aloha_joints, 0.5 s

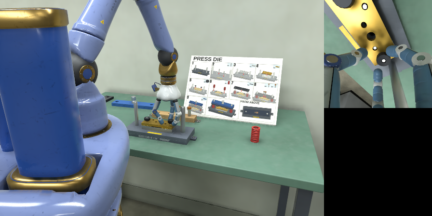R joints 41 28 -5 129 4 24 31, 301 -251 72, -2 0 -100, 17 -99 0, 41, tips 0 -29 147, 26 9 146, -25 14 146. Torso joints 583. Base. Camera -652 -258 469, 94 3 -34, 3 -100 -3
[0.720, 0.481, -0.088, 2.250, 0.072, 0.422, 0.539, 0.29, 0.000, -0.029, 0.147, 0.026, 0.009, 0.146, -0.025, 0.014, 0.146, 0.583, 0.000, 0.000, 0.000]

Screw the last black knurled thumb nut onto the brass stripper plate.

[0.726, 0.488, -0.088, 2.239, 0.072, 0.424, 0.534, 0.30, 0.000, -0.029, 0.147, 0.025, 0.015, 0.146, -0.025, 0.014, 0.146, 0.583, 0.000, 0.000, 0.000]
